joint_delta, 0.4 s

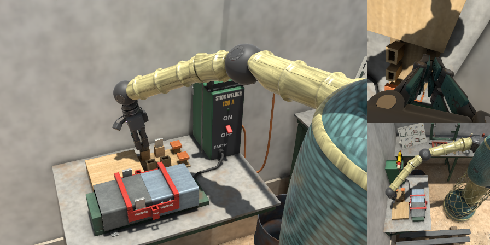R joints 86 16 52 41 -68 -70 -42, 977 -271 86, -8 -16 -98, 90 -44 -1, 8. Torso joints 768. Base. Camera -63 582 1049, 58 -61 -55, -73 -69 -1

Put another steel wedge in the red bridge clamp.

R510506504514496495506492 B500500500
